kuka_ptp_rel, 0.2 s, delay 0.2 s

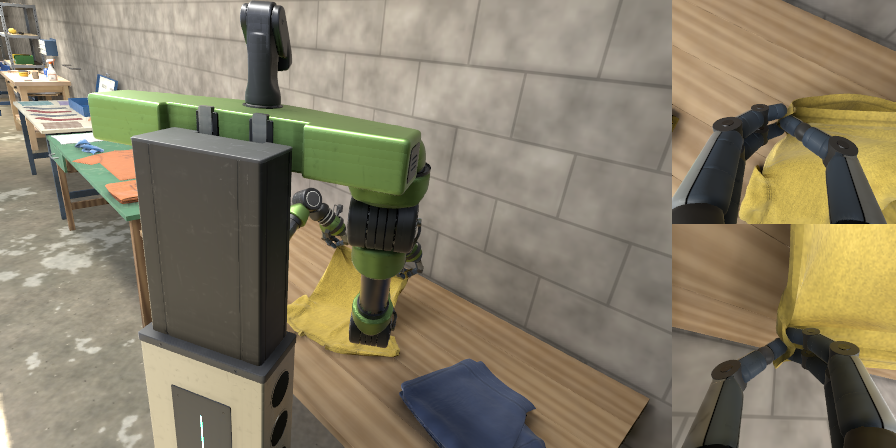R joints -12 18 102 -47 -99 -88, 639 -201 151, 43 -3 -90, -3 100 -5, 0, tips 0 -4 142, 12 8 144, -12 6 144. L joints -11 19 106 33 -87 93, 659 60 192, 58 0 -82, -7 -100 -6, 0, tips 0 5 141, 12 -5 144, -12 -5 144. Torso joints 615. Base. Camera -633 -384 850, 87 31 -39, 36 -93 7

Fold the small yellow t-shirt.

R: PTP_REL {A1 0.39, A2 1.27, A3 -4.92, A4 -0.48, A5 0.62, A6 2.61}
L: PTP_REL {A1 -0.55, A2 1.15, A3 -3.42, A4 -0.13, A5 1.20, A6 -0.95}
